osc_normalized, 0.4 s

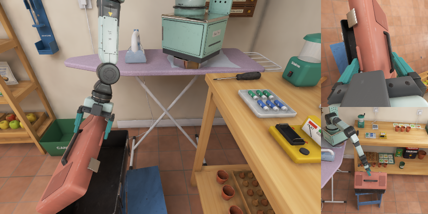R 625 10 794, 53 6 -85, 66 -66 36, 94. Camera 776 490 1224, -60 -55 -59, -68 74 0

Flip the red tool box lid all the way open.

[0.253, -0.265, 0.150, 0.285, 0.281, 0.000, -1.00]
